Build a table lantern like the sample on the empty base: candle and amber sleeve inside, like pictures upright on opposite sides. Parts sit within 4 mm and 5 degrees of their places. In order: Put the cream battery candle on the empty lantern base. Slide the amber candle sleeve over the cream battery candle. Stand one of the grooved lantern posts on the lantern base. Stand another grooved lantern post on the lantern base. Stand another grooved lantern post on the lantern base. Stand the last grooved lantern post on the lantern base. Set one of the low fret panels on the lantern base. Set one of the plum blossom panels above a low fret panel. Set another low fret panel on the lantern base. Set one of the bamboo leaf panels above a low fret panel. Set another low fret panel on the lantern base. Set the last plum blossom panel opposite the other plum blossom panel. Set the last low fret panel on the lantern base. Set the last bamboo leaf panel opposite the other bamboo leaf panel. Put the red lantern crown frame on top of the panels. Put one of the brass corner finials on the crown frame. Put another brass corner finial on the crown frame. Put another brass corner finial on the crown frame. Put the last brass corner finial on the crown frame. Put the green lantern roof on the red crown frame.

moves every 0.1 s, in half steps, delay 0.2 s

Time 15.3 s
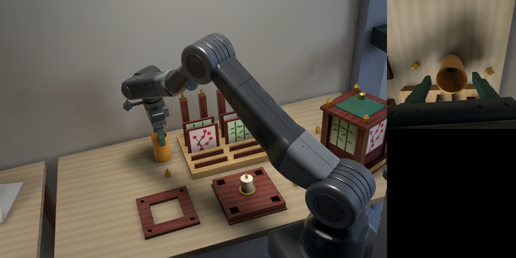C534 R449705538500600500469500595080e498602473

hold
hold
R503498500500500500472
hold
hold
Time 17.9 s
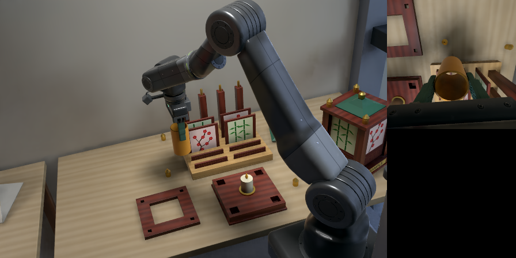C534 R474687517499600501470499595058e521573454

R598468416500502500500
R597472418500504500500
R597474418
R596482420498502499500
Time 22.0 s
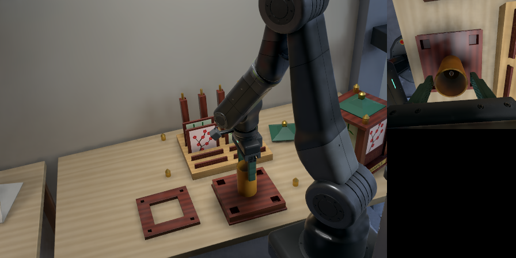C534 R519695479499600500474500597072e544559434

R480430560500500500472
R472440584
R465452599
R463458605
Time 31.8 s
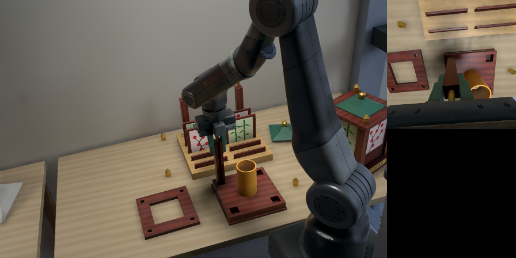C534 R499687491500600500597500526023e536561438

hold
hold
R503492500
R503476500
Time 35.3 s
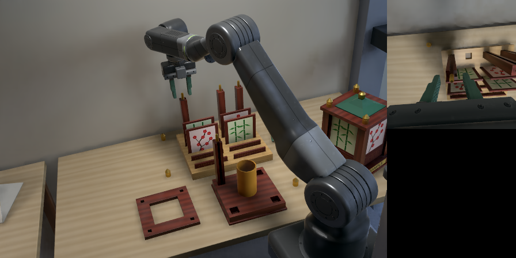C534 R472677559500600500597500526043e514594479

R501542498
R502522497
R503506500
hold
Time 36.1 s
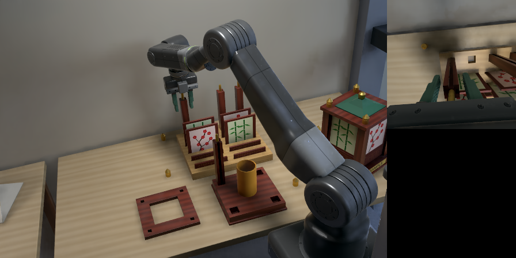C534 R472687559500600500597500525043e512597481

R502498497500500500475
hold
R503494500
R503482500
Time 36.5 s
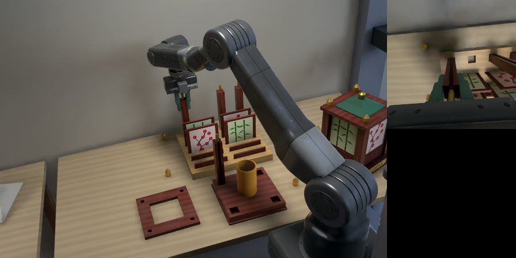C534 R472687558500600500597500525023e512597481

R503466500
R501452498
R502450497
R502466497
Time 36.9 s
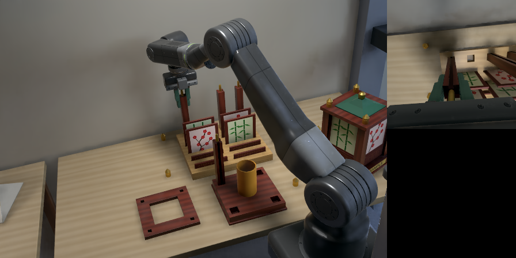C534 R472681559500600500597500525023e513595480

hold
hold
hold
R504472498
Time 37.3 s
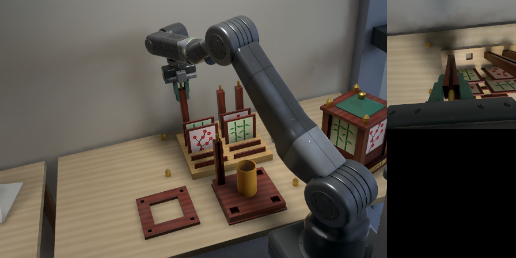C534 R472677559500600500597500525023e514594479

R508442496
R523412490
R537398481498500499500
R553396463
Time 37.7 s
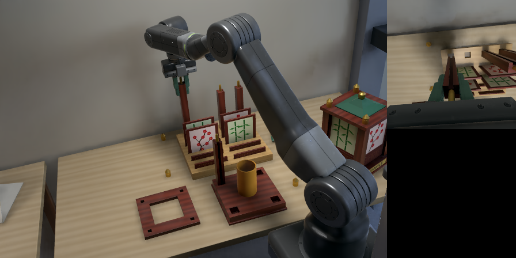C534 R474666558500600500597500525023e516590477

R564406445498500496500
R571422426498500496500
R574440413496500495500
R570456400496500495500
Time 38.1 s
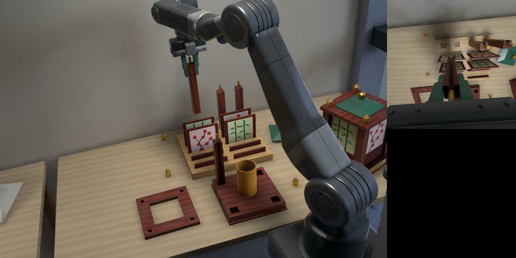C534 R486647547502600499597498525023e527576465

R565468391496500495500
R557480385496500495500
R550490380496500495500
R541498376496500495500
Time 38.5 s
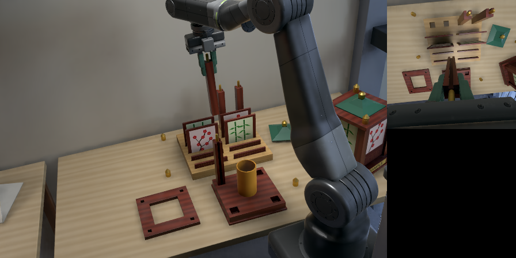C534 R500639525505600497597496525023e540563446

R532506374
R524514372496500495500
R515522374
R506534376495500496500
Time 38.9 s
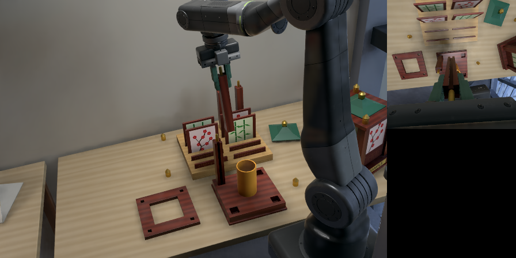C534 R508640498509600496596493526023e553556427

R498544380495500496500
R485560391
R477572405497500498500
R477578430
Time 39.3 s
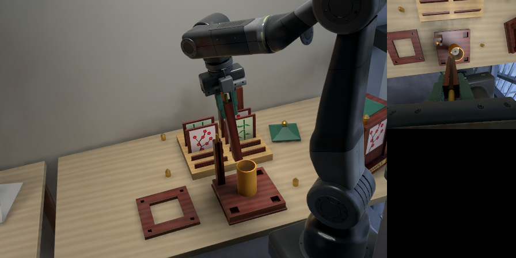C534 R508650473511599494596491526023e561555417

R481576458498500499500
R488562479
R494542491
R500520497
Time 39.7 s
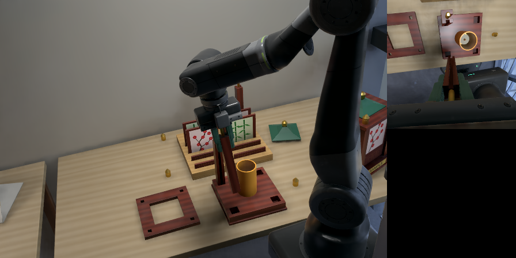C534 R504666462513599493596489526023e556555418

hold
hold
hold
hold
R500500503
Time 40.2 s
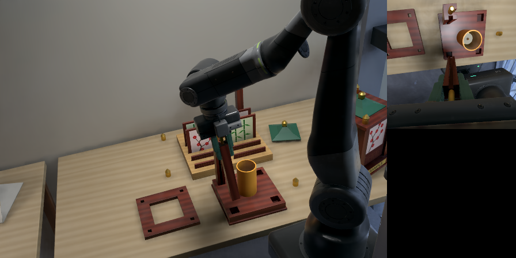C534 R504668462512599493596490526023e555555419

hold
hold
R500500500
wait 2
R501518498
R500540497
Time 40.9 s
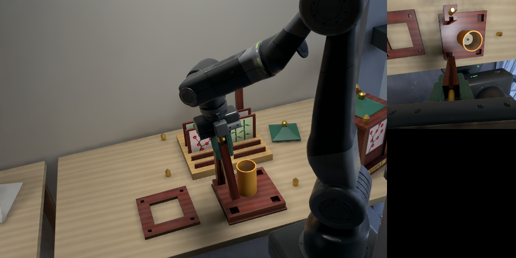C534 R503669462512599493596490526023e554555419

R500550497
R500548500
R502534501
R502522501
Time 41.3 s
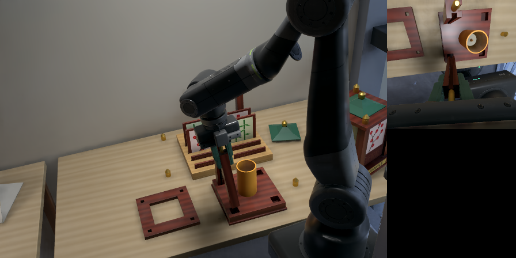C534 R503678462513599493596490526023e547556423

R500510500
R497504500
R498500503
R500502503500500503500
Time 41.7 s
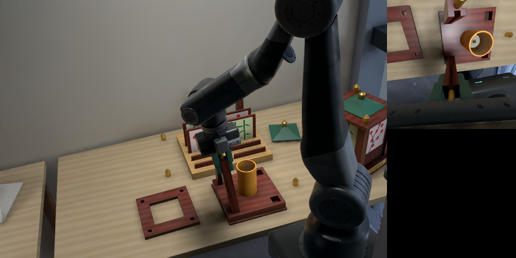C534 R503682462512599493596490526023e545557424

R508506496504500508500
R514508491508500513500
R518512489509500514500
R518514489508500513500
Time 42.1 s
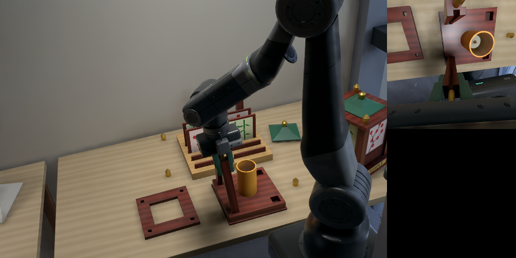C534 R504683461508600496596493526023e547556423

R513514492504500511500
R509512494502500507500
R505510496
R501506498
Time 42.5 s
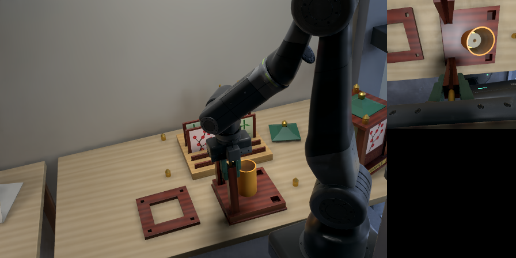C534 R507686460500600500597500526023e551556421

hold
hold
R503502500500500500514
hold
hold
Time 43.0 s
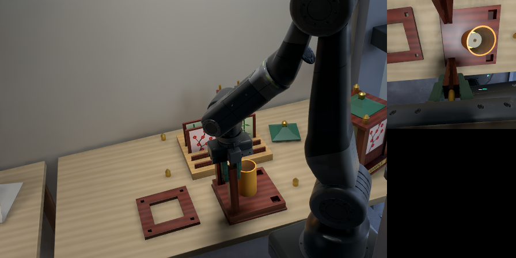C534 R507687459500600500597500526023e550556421

R501502498500500500500
hold
hold
R502496501
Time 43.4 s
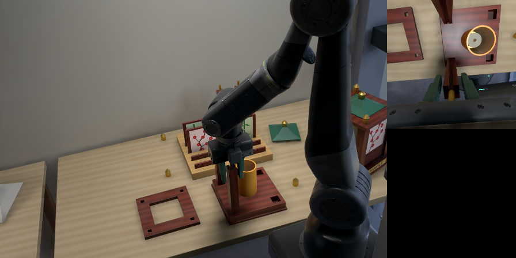C534 R507687459500600501597500526037e550556421

R502482501
R502466501
R500448500
R499436504
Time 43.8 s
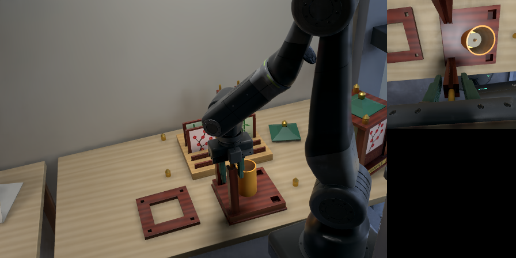C534 R507684459500600501597500526037e554555419

R501432526
R502438554500500500506
R500452586
R498464609
